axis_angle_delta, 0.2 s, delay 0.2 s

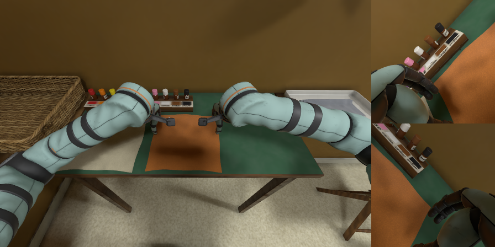R 539 -100 88, 0 -1 -100, 100 0 0, 44, tips 13 11 104, 18 68 105, 3 68 105. L 538 101 87, 0 0 -100, -100 -1 0, 44, tips 12 -11 104, 18 -68 106, 4 -67 106. Base. Head 0 34. Camera 217 4 470, 65 0 -76, 0 -100 0

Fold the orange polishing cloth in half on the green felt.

right position: 0.0 -0.2 0.0; rotation: 0.99 0.10 0.05 0.2; gripper: 4.3; thumb: 0.0 0.0 0.0; index: 0.0 0.0 0.0; middle: 0.0 0.0 0.0
left position: 0.0 -0.2 0.0; rotation: 1.00 -0.03 -0.03 0.2; gripper: 4.4; thumb: 0.0 0.0 0.0; index: 0.0 0.0 0.0; middle: 0.0 0.0 0.0
base: -0.1 0.9 0.0
